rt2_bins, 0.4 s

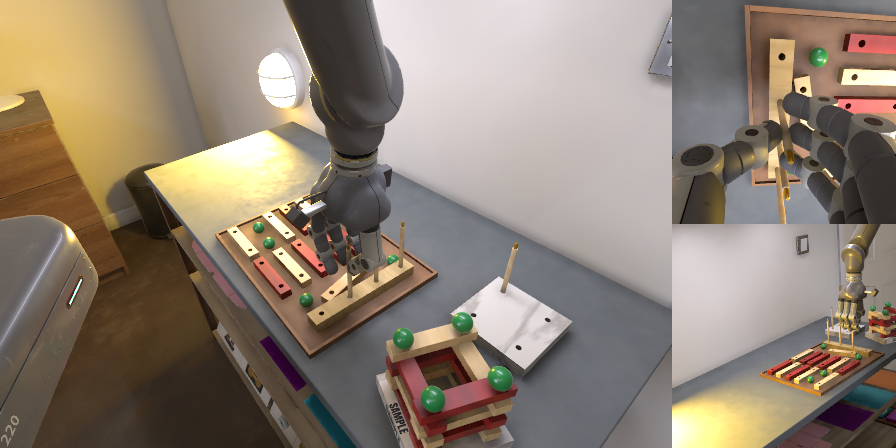R 454 253 119, -4 10 -99, -40 91 11, 4, tips 0 -13 175, 30 7 176, 0 14 178, -30 7 176. Base. Camera 366 -195 531, 12 79 -60, 98 -20 -6

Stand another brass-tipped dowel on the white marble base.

0 157 115 164 128 128 130 255 128 128 128 128 128 128 128 128 128 128 128 128 128 128 128
